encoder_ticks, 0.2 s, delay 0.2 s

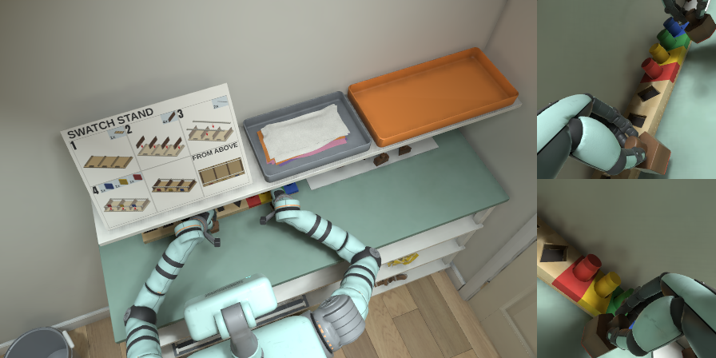R joints 42 46 -20 115 56 -105 83, 578 -243 83, 17 -1 -99, 97 -16 17, 11, tips 13 27 104, 18 51 105, 4 50 105. L joints 60 19 -33 97 56 -95 54, 581 -14 84, 12 -7 -99, -85 51 -14, 11, tips 14 -28 104, 18 -52 105, 4 -51 105. Torso joints 172. Base. Camera -140 -13 1449, 51 -15 -85, -34 -94 -4
2530,2568,1820,3356,2680,850,2993,11,13,27,104,18,51,105,4,50,105,2732,2262,1669,3155,2681,967,2665,11,14,-28,104,18,-52,105,4,-51,105,172,0,0,2048

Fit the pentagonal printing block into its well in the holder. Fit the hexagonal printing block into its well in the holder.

2528,2569,1821,3356,2681,852,2992,0,13,41,100,17,42,102,4,44,103,2733,2261,1668,3153,2680,966,2666,0,14,-42,99,17,-43,102,4,-46,103,172,0,20,2047
